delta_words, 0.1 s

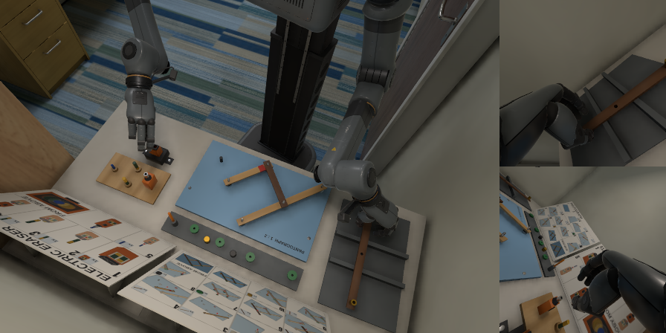R -260 707 452, -18 88 -44, 25 -39 -88, 30, tips 17 23 123, 26 70 124, 6 70 124, -13 40 67. L 344 808 254, 0 100 0, -93 0 38, 29, tips 17 -24 124, 26 -69 125, 6 -69 125, -13 -40 66. Base. Camera 1696, 2 88 47, 100 -3 0

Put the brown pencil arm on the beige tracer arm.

R right 0 open 1t500500500i500500500m500500500r500500499 L right 2 down 1 near 1 ccw 1 open 1t500500500i501500500m500500500r500500500 B500500500
